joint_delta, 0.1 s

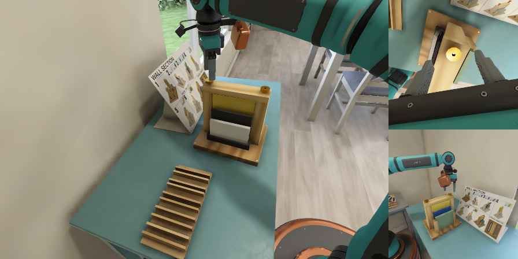R joints 27 4 81 0 94 119, 626 -284 292, 0 0 -100, 56 -83 0, 70. Camera 396 282 581, 36 -65 -67, -90 -42 -7

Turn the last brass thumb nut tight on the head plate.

R500509446500545499500
